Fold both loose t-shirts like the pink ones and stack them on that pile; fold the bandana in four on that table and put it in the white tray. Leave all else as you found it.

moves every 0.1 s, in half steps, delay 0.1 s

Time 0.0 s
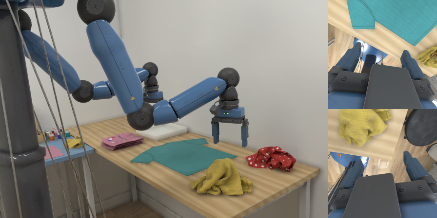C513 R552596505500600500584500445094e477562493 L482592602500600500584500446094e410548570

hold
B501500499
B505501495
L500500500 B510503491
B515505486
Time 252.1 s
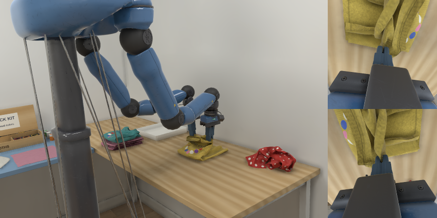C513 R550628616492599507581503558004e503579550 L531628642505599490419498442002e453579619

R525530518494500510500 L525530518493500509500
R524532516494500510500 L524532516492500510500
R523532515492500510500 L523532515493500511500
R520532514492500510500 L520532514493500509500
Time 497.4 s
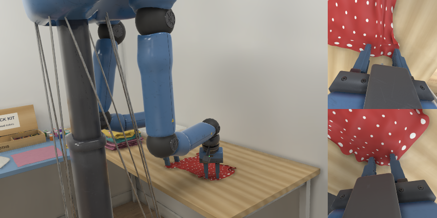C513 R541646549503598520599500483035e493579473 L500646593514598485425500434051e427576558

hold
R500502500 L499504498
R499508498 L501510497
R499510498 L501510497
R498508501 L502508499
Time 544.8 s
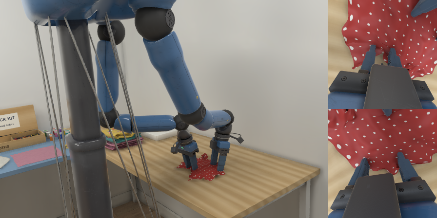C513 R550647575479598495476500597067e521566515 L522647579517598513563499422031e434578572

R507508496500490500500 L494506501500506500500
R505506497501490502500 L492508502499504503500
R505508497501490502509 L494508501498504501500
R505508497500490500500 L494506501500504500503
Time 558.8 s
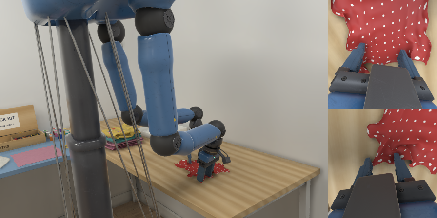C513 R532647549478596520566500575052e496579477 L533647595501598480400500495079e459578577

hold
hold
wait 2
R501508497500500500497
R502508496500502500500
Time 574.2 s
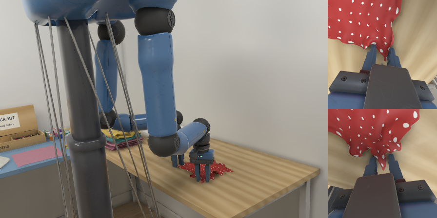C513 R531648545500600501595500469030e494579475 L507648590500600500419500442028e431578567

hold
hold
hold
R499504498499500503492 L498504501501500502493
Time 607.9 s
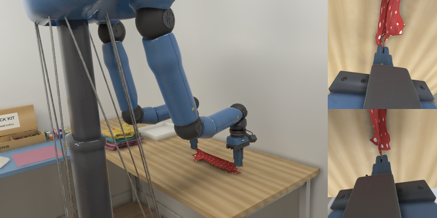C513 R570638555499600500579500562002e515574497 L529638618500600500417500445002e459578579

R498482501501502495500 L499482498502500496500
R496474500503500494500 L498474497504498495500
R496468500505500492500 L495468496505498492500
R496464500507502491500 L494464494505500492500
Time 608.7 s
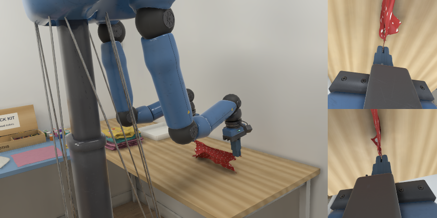C513 R569626555510599507580488559002e510576493 L528626617509599506418511444002e454579575

R495466499505502492500 L494466494507498491500
R495466499505502492500 L494466494505498492500
R496464500507500491500 L493466492505498492500
R495466499507500491500 L493466492505498492500
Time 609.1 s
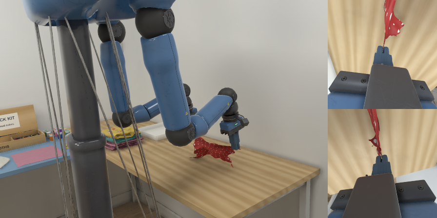C513 R568618555516598510579481558002e508577490 L527618615515598511420519444002e450579573

R495468499505502492500 L493466492505500492500
R496470500504502495500 L493470492503500494500
R497474499504500495500 L494474494504500495500
R497480499504500495500 L497480495504500495500
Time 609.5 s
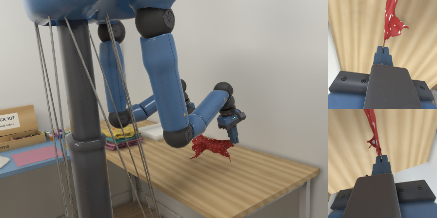C513 R567611555521597514579475556002e506578488 L526611614520597514421525444002e446579571

R497486499 L497486495
hold
L500498500
hold
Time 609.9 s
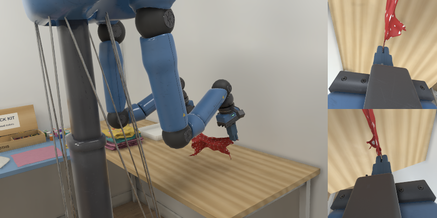C513 R567608555522596516578473556002e505578488 L525608613522596516421527444002e445579571

hold
hold
hold
hold
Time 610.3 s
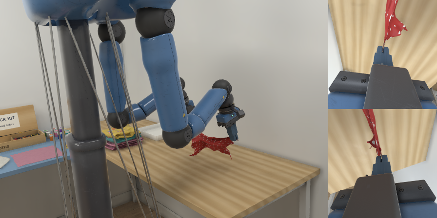C513 R567608555522596515578473556002e505578488 L525608613522596516421527444002e445579571

hold
R500498500
hold
hold
hold
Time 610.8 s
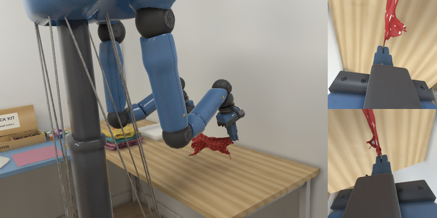C513 R567608555522596515578473556002e505578488 L525608613522596516421527444002e445579571

hold
hold
hold
hold
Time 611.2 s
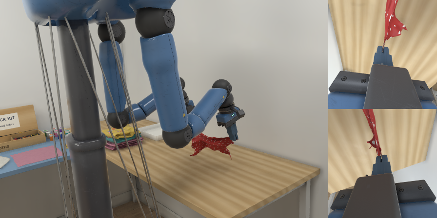C513 R567608555522596515578473556002e505578488 L525608613522596516421527444002e445579571

hold
hold
hold
hold
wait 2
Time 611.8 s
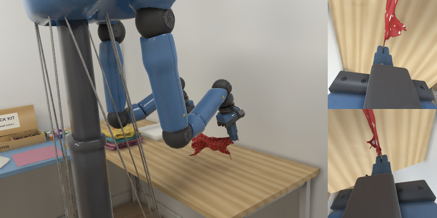C513 R567608555522596515578473556002e505578488 L525608613522596516421527444002e445579571

hold
hold
hold
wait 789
R497500495502506499500 L508500502502504499500
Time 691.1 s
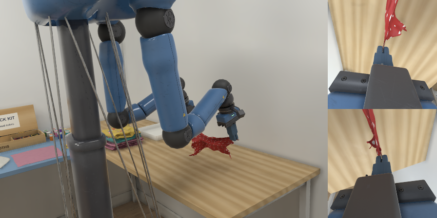C513 R567608555522596515578473556002e505578488 L525608613522596516421527444002e445579571

R493500488503510501500 L518500503503510501500
R491500480504516502500 L528498504504516502500
R488500477506522503500 L535498505506520503500
R487500478506522503500 L538500505506522503500
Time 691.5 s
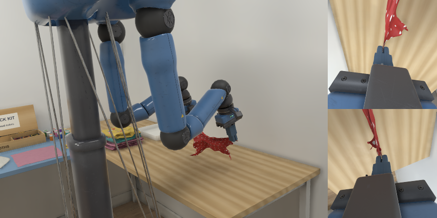C513 R565608552523596516584472547002e503578486 L530608614522596516416527452002e448579572

R485498479505522504500 L539500503505522501500
R485500479505522504500 L539498500504522502500
R485500483505522504500 L539498500505524504500
R486500485505524504500 L539498500505524501500
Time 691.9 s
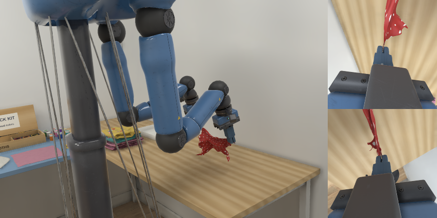C513 R562608547523596516591473531002e500579481 L539608614522596516409527468002e455579575

R486500488504524502500 L541500499504522500500
R486500488503522501500 L542500496503522501500
R486500488503522501500 L541500494501524502500
R486500488501524502500 L542500492500524500500
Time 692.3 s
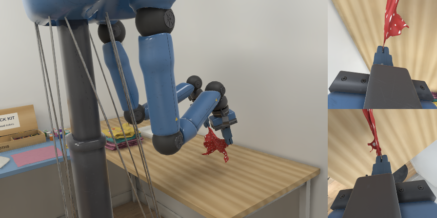C513 R559608544524596514596474514002e497579478 L548608614524596515405526486002e462578578

R486502488500524500500 L543500491500524500500
R487500489500524500500 L545500490502524499500
R486500492500522500500 L542500489502522499500
R489502493500520500500 L538500489500520500500
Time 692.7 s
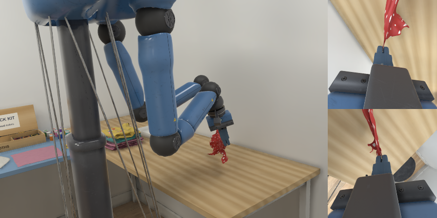C513 R556608542526596510597474496002e495579476 L557609612526596511403526504002e469576580

R490502494501518502500 L536500490500518500500
R492500495501514502500 L527500491500514500500
R495500496500510500500 L518498494500510500500
L508498498
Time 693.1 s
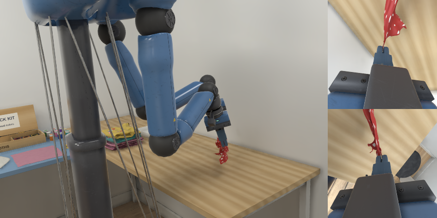C513 R554609540527596507595475484002e494579475 L564609610527596507405526516002e475574581

hold
hold
hold
hold
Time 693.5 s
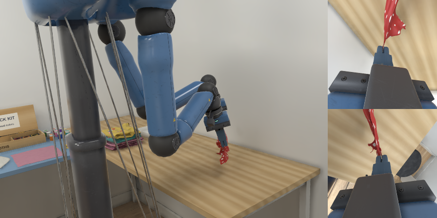C513 R554609540527596507595475483002e494579475 L565609610527596507405526517002e476574581

hold
hold
R495506503 L495506499
R490512506498502501500 L489514497498502501500
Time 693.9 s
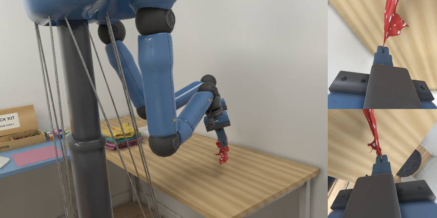C513 R554609540527596507595475483002e494579475 L565609610527596507405526517002e476574581

R483520507495502503500 L483522499495502503500
R480524509494500501500 L479526501493502504500
R480526509494500501500 L478528499492502502500
R479528508493502504500 L477528497494502501500
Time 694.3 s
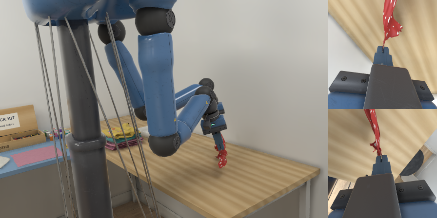C513 R550614542526597503595475483002e494579475 L561614609525597503404524517002e474575581

R477528509 L476526498497500502500
R476526507498500504500 L475526501498500504500
R476526507 L477526500498500504500
R478528506497500502500 L477528500
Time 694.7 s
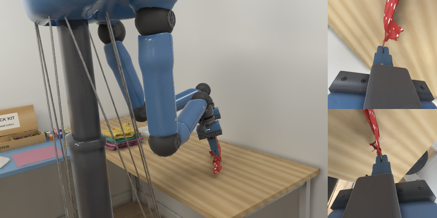C513 R545620544523597500596477484002e495579475 L556620609523597500404523516002e469576581

R476528507497500502500 L476528503498500501500
R476526507 L476526503497502502500
R475524505499500503500 L475526501
R475526505498502504500 L473526502499500503500
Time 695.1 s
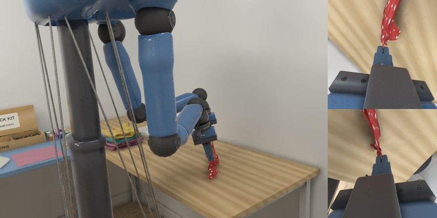C513 R540626545522597498596478484002e494579475 L551626609522598498404522516002e465577580

R475524505 L473524502499500503500
R475524505 L473524502498500501500
R474524506 L474524504
R474524506 L474524504
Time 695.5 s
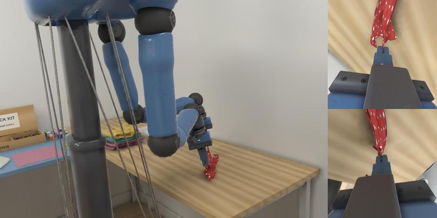C513 R534632547521598497596479483002e494579474 L545632610521598497404521516002e461578578

R474524506 L472524503
R473522505 L472522503
R473520505 L472522503
R471522506 L473520505
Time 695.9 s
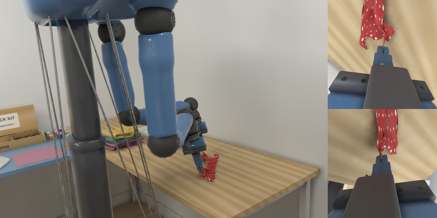C513 R528637548521598497596479484002e494579473 L539637611521598497404521516002e456579576

R471520506 L470520504
R471518506 L470518504
R468518505 L470518504
R468516505 L471516506
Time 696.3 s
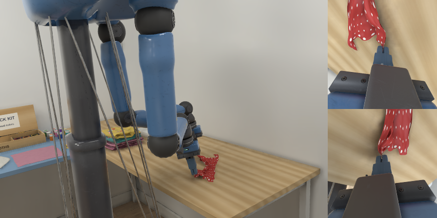C513 R522642549521598497596479483002e494579473 L532642612521598497404521516002e451579574

R472514503 L471514506
R474510504 L474510504
R480508502 L480508502
R488504503 L488506503
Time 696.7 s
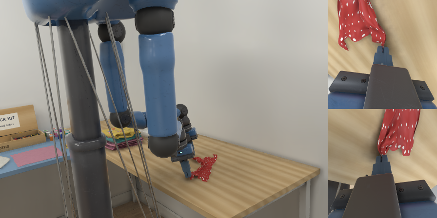C513 R516645550521598497596479484002e494579473 L526645613521598497404521516002e447579572

R494502501 L494502501
hold
hold
L500500500
R500500500500500500516 L500500500500500500516
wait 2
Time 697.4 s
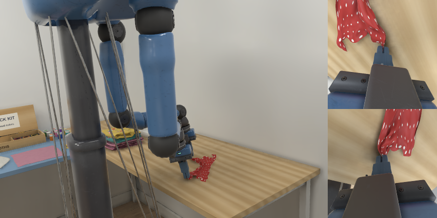C513 R515645550521598497596479484002e494579473 L525645613521598497404521516002e446579571

R500498500
hold
hold
R499498498500500500504 L500498500500500500504
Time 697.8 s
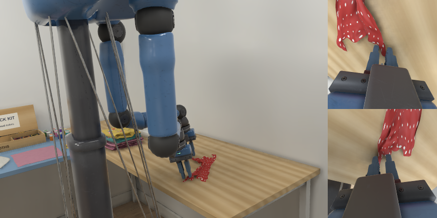C513 R515645550521598497596479484018e494579473 L525645613521598497404521516018e446579571

R499492494 L501492506
R498484489500500500504 L501482513500500500504
R498470489501500502500 L501468509499500503500
R498458497505502504505 L499458503496498505506
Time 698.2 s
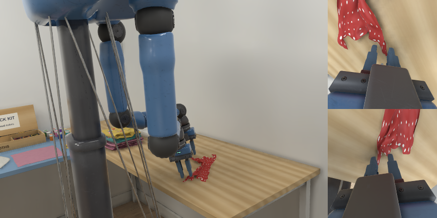C513 R514643549521598497596479484026e494579472 L525643614521598497404521516026e447579572

R500462500508504505500 L500462500494496506500
R502472503508504505508 L501472495493496509511
R511482514510504506500 L509482483492496510500
R522490526511506507507 L518490471492496510511
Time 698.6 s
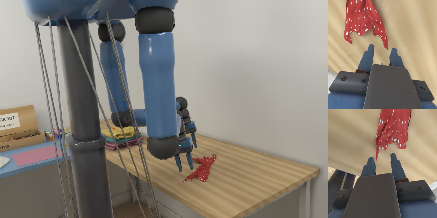C513 R514635549517598501597483481039e494579469 L525636614516598494402517513043e449579573

R531494533511506507500 L525496460491496512500
R536496534511506507503 L529496455491496512504
R534500533510506506500 L528498458492496510500
R530502531510506506500 L528500460492496510500
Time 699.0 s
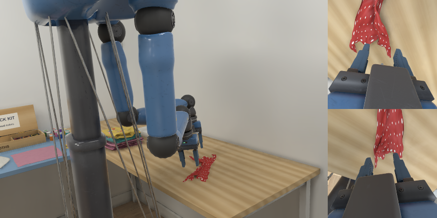C513 R521634556512599509596491475049e494579473 L530634606508599488401509509058e455579576

R529504529510504506500 L524506462492496510500
R526508529509504504500 L524508465492496507500
R523512523506504503500 L518510468494496506500
R519510521506504503500 L516510472496498505500
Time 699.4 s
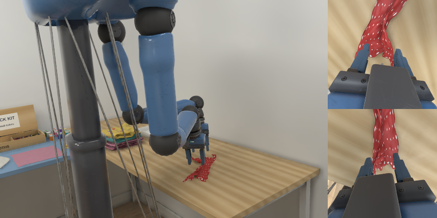C513 R527635562508598516596497471049e495579478 L536635598502598482400503506058e461578578

R516508516506502503500 L514510480496498505500
R512506512504502502500 L511506487
L505502492
hold
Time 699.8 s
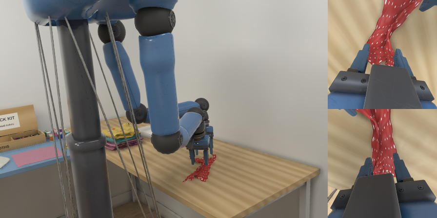C513 R531637566506598520595500469049e497579481 L539637593499598480400500504058e465577578

R499500498
hold
R500502500
R500506500 L500506500
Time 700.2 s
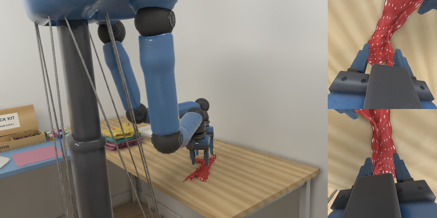C513 R531637566506598520595500469049e497579481 L539637593499598479400500504058e465577578

R500510500 L501510502500502500500
R499514498 L501516502500504500500
R499520498 L501520502500506500497
R500522500 L500522500500506500500
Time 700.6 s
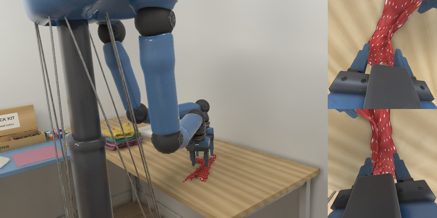C513 R531639566506598519595500469049e497579481 L539640593499598479400500505058e465577578

R500522500 L501520502499504498500
R500520500502500499500 L500518500
R500516500 L500516500500502500500
R500512500 L500512500
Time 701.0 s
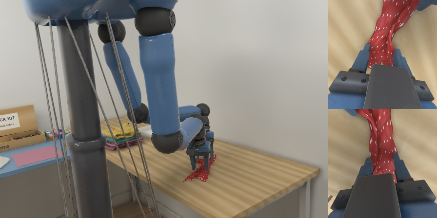C513 R531644566507598520595500469049e497579481 L539644593499598479400500508055e466577579

R500508500 L500508500500500500500
R500504500 L500504500
hold
L500500500
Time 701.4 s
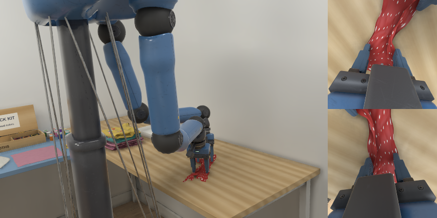C513 R531647566507598520595500469049e497579481 L540646593498598479400500509055e466577579

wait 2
R500506500 L499506498
R500510500 L501512497
R500508500 L501512497
R500508500 L499510498
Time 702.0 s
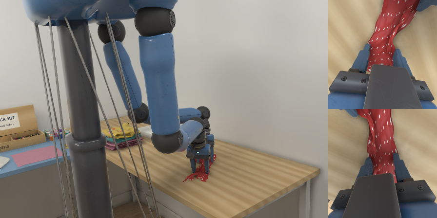C513 R531647566507598520595500469049e497579481 L540647593498598479400500509055e467577579

L499508498
R500506500
L499506498
hold
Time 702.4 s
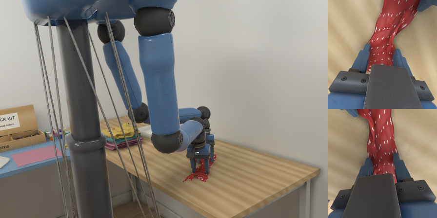C513 R531647566507598520595500469049e497579481 L540647593498598479400500509055e467577579

hold
R500506500500500500503
R500506500500500500503 L499506498500502500500
R500506500500500500506 L500506500500504500504
L500504500498506501500
R499506498498500501507 L500506500498508501507
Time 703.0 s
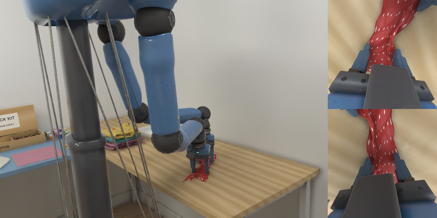C513 R531647566507598520595500469051e497579481 L540647593498598480401500511055e467577579

L500506500500508500500
R499506498500500500511 L498506501500508500510
L498504501498508501500
R499508498500500500515 L498504501498506501503
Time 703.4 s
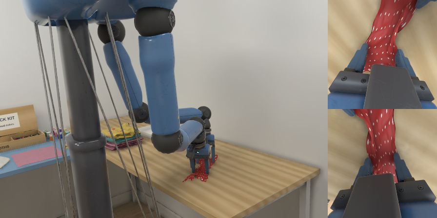C513 R531647566507598520595500469051e497579481 L540647593496598480401500517065e467577579

L498506501500506500500
R501506497498500501504 L501506502500506500503
L501506502500506500500
L501506502500506500500
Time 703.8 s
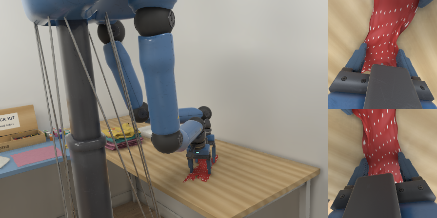C513 R531647566506598520595500469070e497579481 L540647593496598480402500521071e468576579

R499508498
L500506500500502500500
hold
R499508498500500500503
hold
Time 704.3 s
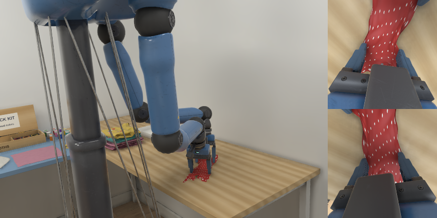C513 R531647566507598520595500469070e497579481 L540647593495598480403500523071e468576579

hold
hold
R501508497498500501497
hold
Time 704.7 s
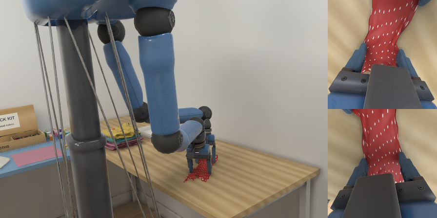C513 R531647566507598520595500469073e497579481 L540647593495598480403500523071e468576579

hold
R501508497500500500510 L500506500498502501500
R501506497500502500504
R499508498500502500507 L501506502500502500505
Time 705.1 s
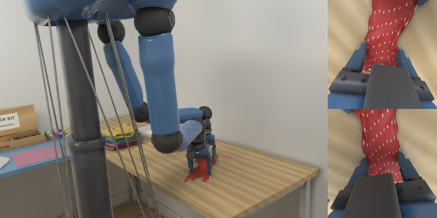C513 R531647566507598520595500468070e497579481 L540647593495598479403500524071e469576579

L501508502500504500500
R501506497 L501506502500506500508
R501506497498500501505 L499506503
R501508497498500501507 L499506503500504500504
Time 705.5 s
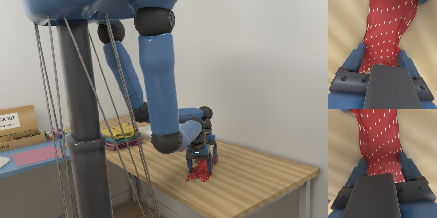C513 R531647566507598520595500468080e497579481 L540647594494598480404500527079e469576580

L500506504500504500500
R498508497500500500503 L502506503500504500503
L501506502500504500500
R498506497498500501504 L501506502500504500504
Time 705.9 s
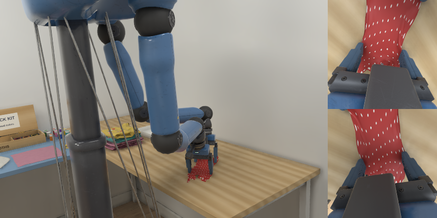C513 R531647566507598520595500468086e497579481 L540647594494598480404500529085e470576580

hold
R501508497500500500503 L500506504500504500504
hold
R500508496 L502506503500502500500
